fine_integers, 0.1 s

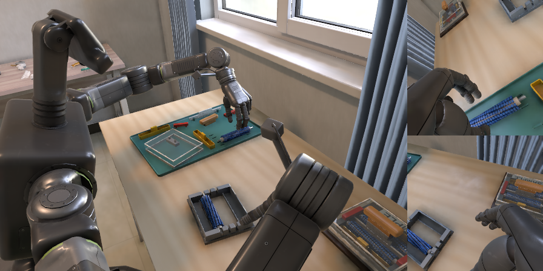R 445 -330 164, -32 54 -78, 95 15 -28, 96, tips 15 -12 123, 21 106 124, 4 106 125, -13 107 122, -28 104 102. L 635 149 65, -1 -1 -100, -11 99 -1, 42, tips 15 -18 125, 24 -75 126, 7 -75 125, -10 -40 66, -21 -39 60. Base. Camera 199 -673 600, 30 79 -53, 91 -41 -9
44515,-33041,16433,-17025,-18084,-2412,9600,1497,-1205,12306,2111,10565,12424,396,10633,12532,-1254,10669,12162,-2814,10436,10223,63508,14884,6475,1776,-31281,90,4203,1490,-1803,12454,2364,-7541,12560,685,-7473,12503,-980,-4021,6580,-2142,-3890,5961,0,0,0

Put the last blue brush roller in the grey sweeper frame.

44479,-33047,16450,-17021,-18084,-2416,9600,1492,-1200,12307,2112,10562,12425,393,10631,12533,-1256,10665,12164,-2816,10434,10224,63558,14902,5762,1461,-31345,14,4205,1480,-1802,12454,2361,-7547,12557,682,-7479,12500,-987,-4033,6519,-2063,-3905,5997,0,-12,0
